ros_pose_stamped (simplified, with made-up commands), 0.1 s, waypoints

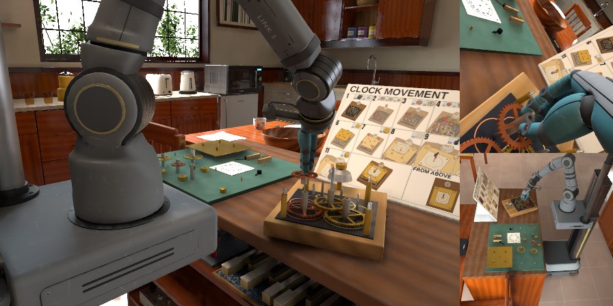R 423 -86 120, 3 3 -100, 87 49 4, 4, tips 13 29 105, 21 48 106, 5 44 104. Base. Camera -146 -468 323, 66 71 -26, 74 -68 1
pose: {position: {x: 0.4231, y: -0.0864, z: 0.1202}, orientation: {x: 0.504, y: 0.864, z: 0.020, w: 0.008}}
gripper: {position: 0.0036}
thumb: {thumb_x: 0.0126, thumb_y: 0.0294, thumb_z: 0.1047}
index: {index_x: 0.0208, index_y: 0.0475, index_z: 0.1064}
middle: {middle_x: 0.0051, middle_y: 0.0438, middle_z: 0.1042}
base: {forward: 0.0000, left: 0.0000, turn_left: 0.000}

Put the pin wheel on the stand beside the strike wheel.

pose: {position: {x: 0.4236, y: -0.0880, z: 0.1130}, orientation: {x: 0.503, y: 0.862, z: 0.055, w: 0.001}}
gripper: {position: 0.0000}
thumb: {thumb_x: 0.0152, thumb_y: 0.0383, thumb_z: 0.1025}
index: {index_x: 0.0186, index_y: 0.0393, index_z: 0.1037}
middle: {middle_x: 0.0049, middle_y: 0.0440, middle_z: 0.1041}
base: {forward: 0.0001, left: -0.0004, turn_left: 0.000}
